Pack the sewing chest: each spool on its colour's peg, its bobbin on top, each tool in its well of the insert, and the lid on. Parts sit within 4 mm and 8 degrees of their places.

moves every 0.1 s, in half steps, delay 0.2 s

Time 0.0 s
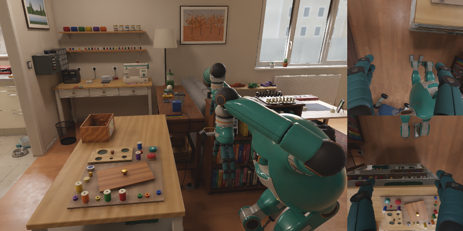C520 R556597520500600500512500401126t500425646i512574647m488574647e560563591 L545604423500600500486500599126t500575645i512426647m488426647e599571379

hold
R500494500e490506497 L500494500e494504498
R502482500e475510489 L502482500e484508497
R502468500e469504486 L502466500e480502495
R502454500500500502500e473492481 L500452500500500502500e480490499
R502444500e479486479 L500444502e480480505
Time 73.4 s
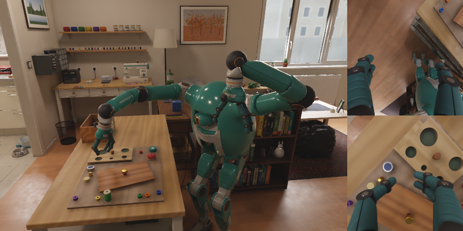C520 R414638506477596518560499580037t500472646i512526647m488526646e457579564 L560579454500600500428500569126t500575645i512426647m488426647e625554462

R500500500
hold
B501501501
B504505505
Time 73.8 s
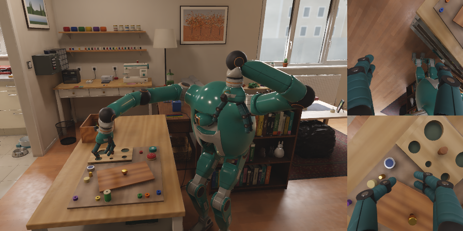C520 R414640504476596518560500580037t500472646i512526647m488526646e460581561 L559579454500600500428500569126t500575645i512426647m488426647e625554462

B511512512
B519519520
B526526527
B529531531
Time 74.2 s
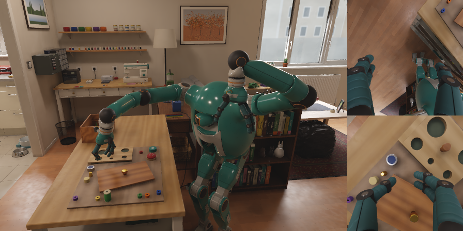C520 R416640499476596517558500581037t500472646i512526647m488526646e460581556 L562578452500600500427500568126t500575645i512426647m488426647e627554459

B530533532
B528530531
B525526527
B519520520
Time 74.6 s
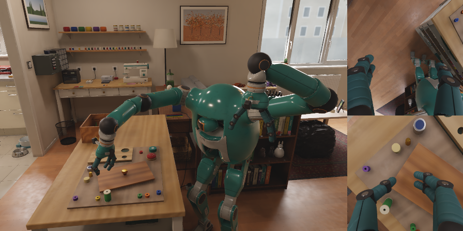C520 R425641467475596515551500586037t500472646i512526647m488526646e465581529 L575579432500600500421500561126t500575645i512426647m488426647e639554447

B511512512
hold
hold
hold
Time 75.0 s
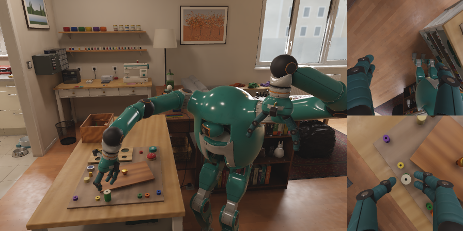C520 R434641444474596514545500589037t500472646i512526647m488526646e469581509 L586579419500600500417500556126t500575645i512426647m488426647e649554439

hold
hold
hold
hold
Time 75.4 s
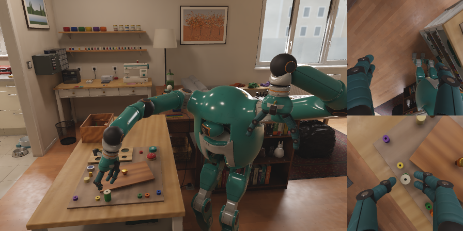C520 R434640446474596513545500589037t500472646i512526647m488526646e469580510 L585579421500600500417500556126t500575645i512426647m488426647e649554439

R502514501
R503530497
R501542496
R501542498
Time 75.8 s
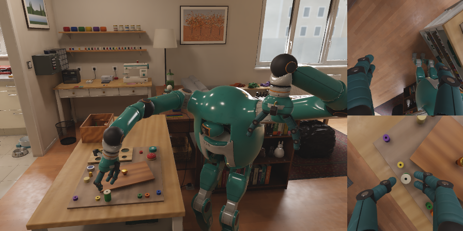C520 R434641446474596513545500589037t500472646i512526647m488526646e469581510 L585579421500600500417500556126t500575645i512426647m488426647e649554439

R500536500
R500526500
R500514500
hold
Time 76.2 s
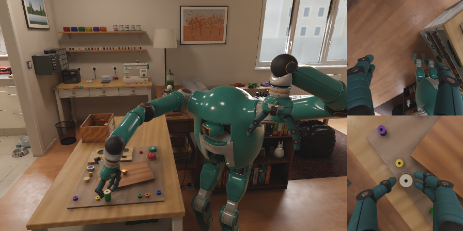C520 R435650445474596513545500589037t500472646i512526647m488526646e470586509 L585579421500600500417500556126t500575645i512426647m488426647e649554439

hold
hold
R501498498t500505500i500495500m500496500
hold
R503498499t500505500i500495500m500496500
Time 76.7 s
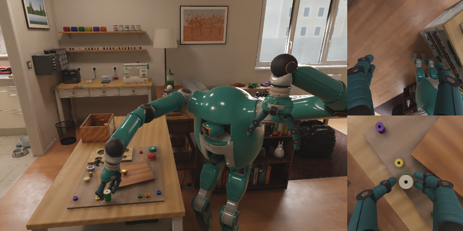C520 R435652445474596513545500589036t500473646i512526647m488526646e470587509 L585579421500600500417500556126t500575645i512426647m488426647e649554439

Rt500505500i500495500m500496500
Rt500505500i500495500m500496500
Rt500505500i500495500m500496500
Rt500500499i500499500m500496500
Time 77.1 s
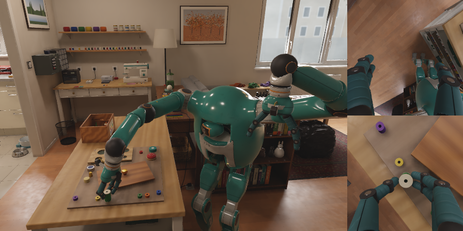C520 R435651445474596513545500589024t500479646i512520647m488521646e470586508 L585579421500600500417500556126t500575645i512426647m488426647e649554439

Rt500499499m500496500
Rt500505499i500496499m500499500
Rt500510498i500494498m500498499
Rt500511497i500493498m500497498
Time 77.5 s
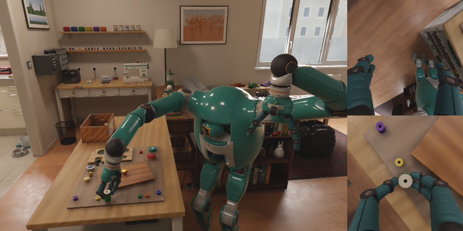C520 R435651445474596513545500589022t500479645i512519647m488518647e470586508 L585579421500600500417500556126t500575645i512426647m488426647e649554439

R499498502t500508497m500495498
R499482504t500508497i500492497m500494498
R496464511
R484462541
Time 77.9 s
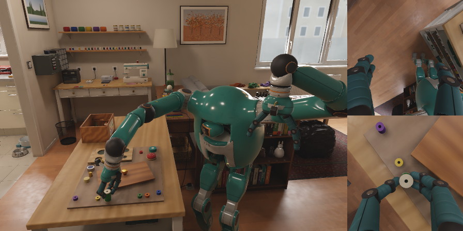C520 R435651445474596513545500589019t500482645i512519647m488519646e470586509 L585579421500600500417500556126t500575645i512426647m488426647e649554439

R472470573t500509497
R461476601501502498500i500491497m500494498
R457478616501504498500t500510496m500493498
R454480624501506498500t500511496i500490497m500492498
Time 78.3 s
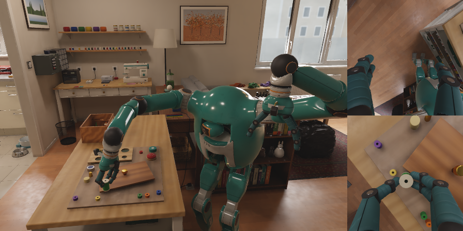C520 R431643456473596513545500589019t500482645i512518647m488519646e459580519 L585579421500600500417500556126t500575645i512426647m488426647e649554439

R454480624501506498500
R454480622501506498500
R454480624501506498500
R453480621501506498500
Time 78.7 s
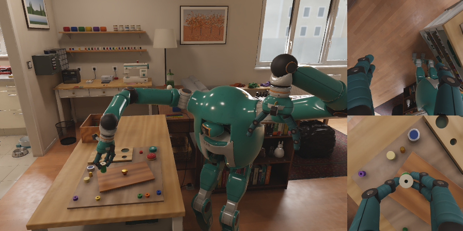C520 R420638483474596514549501587019t500482645i512518647m488518646e445574545 L585579421500600500417500556126t500575645i512426647m488426647e649554439

R453478621502508501500
R452478623502508501500
R452478623501506498500
R452478623501508498500
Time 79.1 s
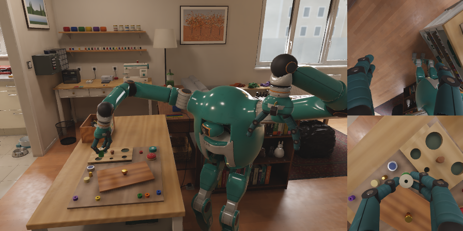C520 R410634509475596515553501585019t500482645i512518647m488518646e440570570 L585579421500600500417500556126t500575645i512426647m488426647e649554439

R454478624500508500500
R455480620500506500500
R453478619502506501500
R453478621502508501500
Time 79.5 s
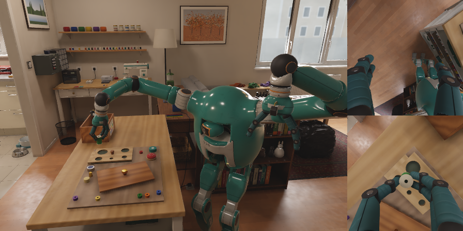C520 R400629536476596516558500582019t500482645i512518647m488518646e443567592 L585579421500600500417500556126t500575645i512426647m488426647e649554439

R451478625500508500500
R452480623500508500500
R453480621502506501500
R453478621502506501500e525502540
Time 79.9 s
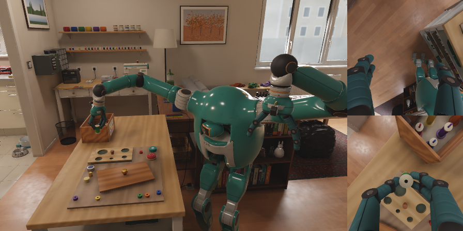C520 R390624563477596518562500578019t500482645i512518647m488518646e450565608 L585579421500600500417500556126t500575645i512426647m488426647e649554439

R453478621500508500500
R452478623500508500500
R454478624502506501500
R454478624501506503500
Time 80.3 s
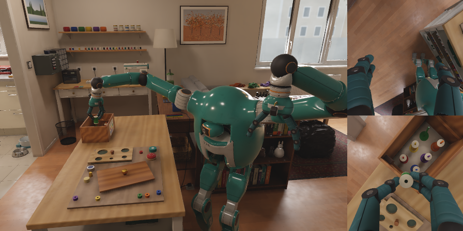C520 R380619589479596519566500575019t500482645i512518647m488518646e456565617 L585579421500600500417500556126t500575645i512426647m488426647e649554439

R453480619501504503500
R457492610
R461508599502502501500
R473524569
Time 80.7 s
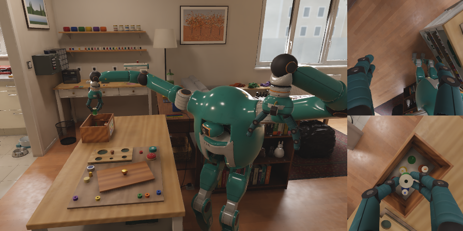C520 R370615616479596520569500573019t500482645i512518647m488518646e456565617 L586579421500600500417500556126t500575645i512426647m488426647e649554439

R485534533
R495526513
R499510504
hold
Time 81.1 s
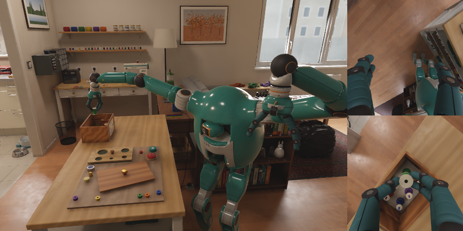C520 R365620628480596520569499572019t500482645i512518647m488518646e452567612 L585579421500600500417500556126t500575645i512426647m488426647e649554439

hold
R497514501500496500500
R497530503501492498500
R497540503500492496500
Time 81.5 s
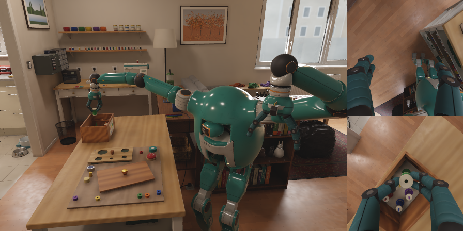C520 R365621628479596520569500572019t500482645i512518647m488518646e452567612 L585579421500600500417500556126t500575645i512426647m488426647e649554439

R497544501500492496500
R498542499
R498536499500498500500
R498528499
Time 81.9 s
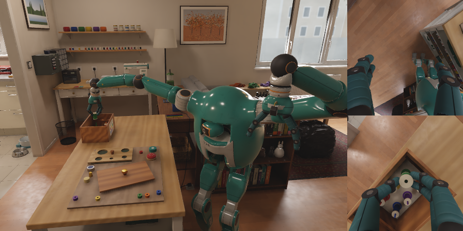C520 R365630629481596519565498576019t500482645i512518647m488518646e450569610 L585579421500600500417500556126t500575645i512426647m488426647e649554439

R500522500
R500520500
R500516500
R501512498
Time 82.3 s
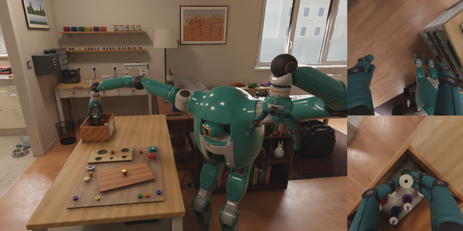C520 R365636629481596519564498577019t500482645i512518647m488518646e449570609 L585579421500600500417500556126t500575645i512426647m488426647e649554439

R501512498
hold
hold
R501490498
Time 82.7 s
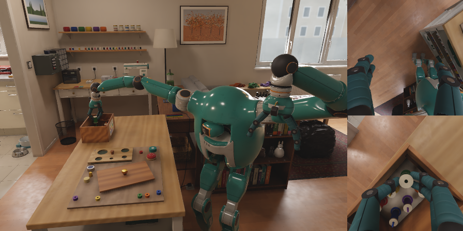C520 R365636629480596519564498576018t500482645i512518646m488518646e449570609 L586579421500600500417500556126t500575645i512426647m488426647e649554439

R501470498
R499472502
hold
hold
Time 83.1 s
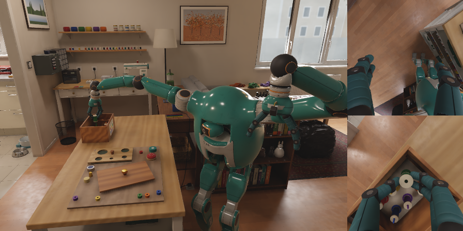C520 R365633629481596519564498577019t500482645i512518647m488518646e450569610 L585579421500600500417500556126t500575645i512426647m488426647e649554439

Rt500510497m500491497
R500502500
R501510498
R501520498
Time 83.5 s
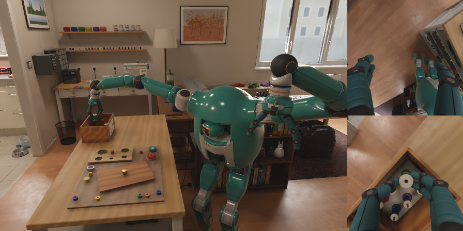C520 R365632629481596519564498577019t500482645i512518647m488518646e450569610 L585579421500600500417500556126t500575645i512426647m488426647e649554439

R501522498
R500518500502500501500
R500516500
R500514500
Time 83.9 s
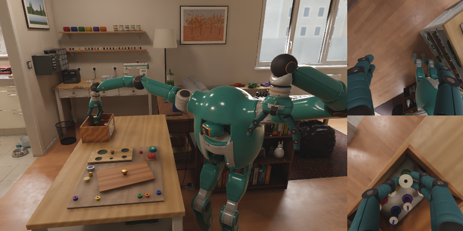C520 R365636629481596519564498577019t500482646i512518647m488518646e450570610 L585579421500600500417500556126t500575645i512426647m488426647e649554439

R500510500
hold
hold
hold
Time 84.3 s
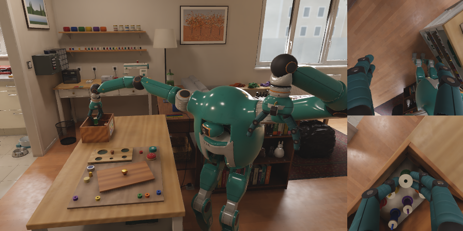C520 R365639629480596520564498577019t500482646i512518647m488518646e450570610 L585579421500600500417500556126t500575645i512426647m488426647e649554439

R498514499
R498532499
R498542499
R498544499
R498538499
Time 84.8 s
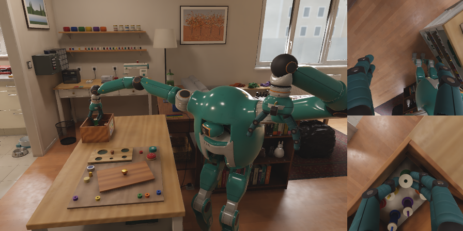C520 R365642629481596519564498576019t500482646i512518647m488518646e449571609 L586579421500600500417500556126t500575645i512426647m488426647e649554439

R498530499
R498518499
hold
hold
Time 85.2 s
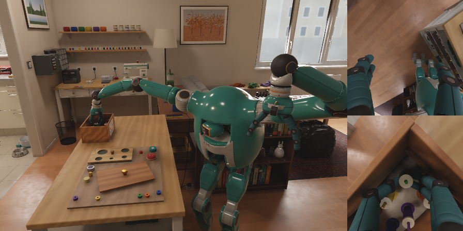C520 R365650629481596519564498576019t500482646i512518647m488518646e448573607 L586579421500600500417500556126t500575645i512426647m488426647e649554439

hold
Rt500505499i500495499m500496499
Rt500499500i500499500m500499500
Rt500498500i500501500m500501500
R498496499t500497500i500503500m500503500
R498476499t500497500i500504500m500504500
R500448500t500497500
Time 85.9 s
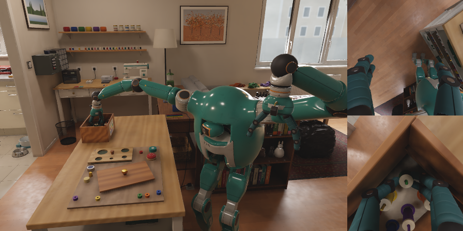C520 R365650629480596519564498576022t500480646i512519647m488519647e447574607 L586579421500600500417500556126t500575645i512426647m488426647e649554439

R500420500
R502404494t500498500m500499500
R510418457499498497500m500499500
R518444415498494495500
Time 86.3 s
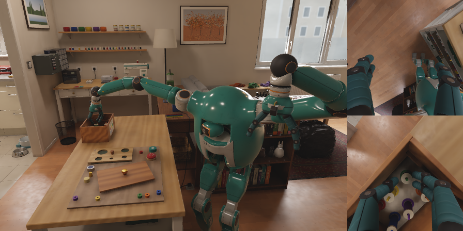C520 R365640629480596519564498577029t500477646i512523647m488523647e449570609 L585579421500600500417500556126t500575645i512426647m488426647e649554439

R521472386498488495500
R523494376496486494500
R523504369495482491500m500501500
R524506368493480491500
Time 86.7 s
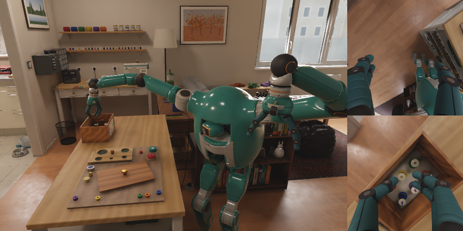C520 R368627613481597518561497580030t500476646i512523647m488522647e452566612 L586579421500600500417500556126t500575645i512426647m488426647e649554439

R522504371495480491500
R524504372495478491500
R524504372495478490500
R523504369495480490500e475506439
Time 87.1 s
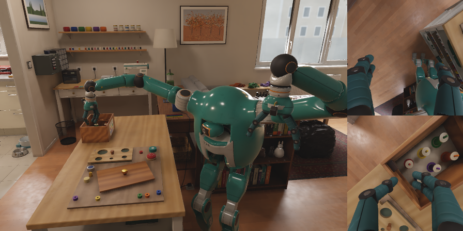C520 R373628584485598512549497587030t500476646i512523647m488523647e450567608 L585579421500600500417500556126t500575645i512426647m488426647e649554439

R523504369495480490500
R522502371495480491500
R524506372497480490500
R522506371497480490500
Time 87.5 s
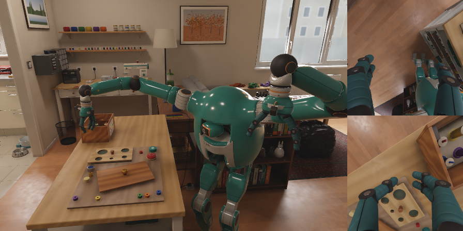C520 R378628556491599507534497594030t500476646i512523647m488523647e444568595 L585579421500600500417500556126t500575645i512426647m488426647e649554439

R522512371497480490500
R523522376498482493500
R519542396500486496500
R514560422500490496500
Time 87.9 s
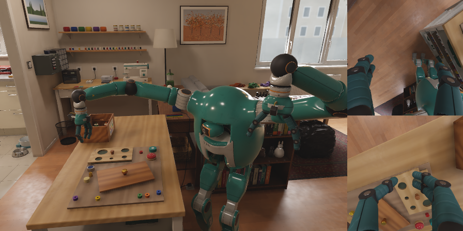C520 R383630528497600504519497598030t500476646i512523647m488523647e440572576 L585579421500600500417500556126t500575645i512426647m488426647e649554439

R507562455
R502552479
R500528496
R500508500
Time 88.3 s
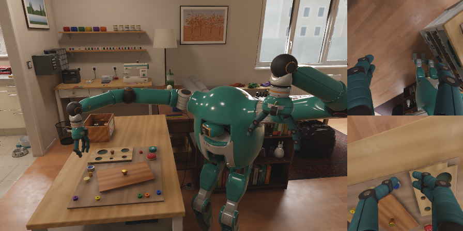C520 R386642511501600504512496599030t500476646i512523647m488523647e440578560 L585579421500600500417500556126t500575645i512426647m488426647e649554439

hold
hold
hold
B507505507
B518513518
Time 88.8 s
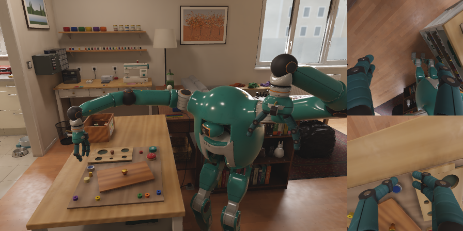C520 R386645510501600503512497599030t500476646i512523647m488523647e440580559 L585579421500600500417500556126t500575645i512426647m488426647e649554439

B530521529
B538527536
R501502494 B541530540
B538528538
